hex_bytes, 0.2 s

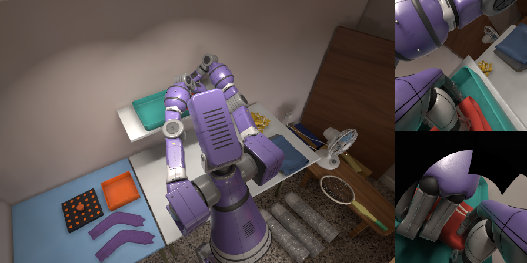R -66 905 1148, -11 97 20, -91 -1 -41, 28, tips 15 26 124, 21 68 125, 4 68 125, -12 68 121. L -22 902 1063, -11 97 20, -87 1 -50, 26, tips 15 -27 124, 21 -67 126, 4 -67 125, -12 -67 121. Base. Camera 1329, -3 74 67, 100 3 0

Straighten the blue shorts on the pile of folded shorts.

800800800800800800B708008008008008008008008008008008008007F87F7806800800800BC4800800800800800800800800800800800800800800800
